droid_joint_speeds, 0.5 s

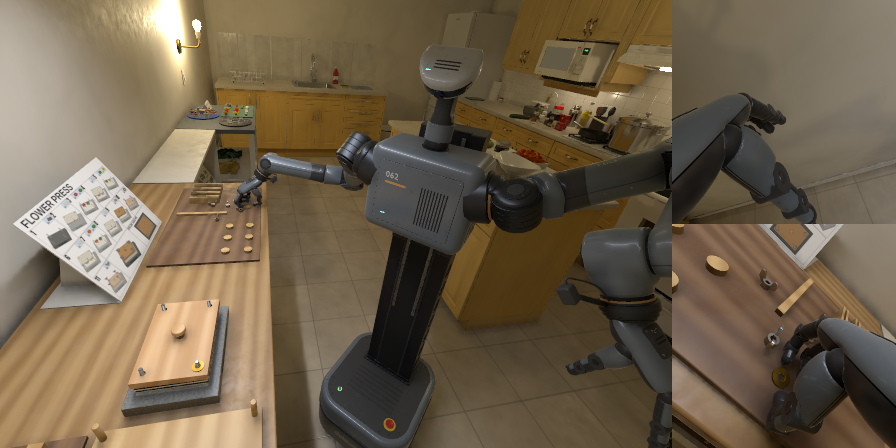R joints -47 24 62 99 68 -61 -27, 52 -726 869, 0 0 -100, 80 -59 0, 19, tips 17 21 107, 26 70 108, 6 44 75, -13 40 67. L joints 61 136 -60 130 -97 72 -99, 379 443 1116, -1 0 -100, -50 -87 1, 96, tips 17 13 122, 29 -106 123, 6 -107 125, -18 -107 121. Torso joints 694. Camera 839 223 1548, -72 -45 -53, -57 82 8

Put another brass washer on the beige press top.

[0.00, 0.00, 0.00, -0.01, 0.00, 0.01, -0.01, 0.98, 0.000, 0.024, 0.000, -0.003, -0.022, 0.000, 0.000, 0.000, 0.000, 0.000, 0.000, 0.000, 0.00, 0.00, 0.00, 0.00, 0.00, 0.00, 0.00, 0.00, 0.000, 0.000, 0.000, 0.000, 0.000, 0.000, 0.000, 0.000, 0.000, 0.000, 0.000, 0.000, 0.000]
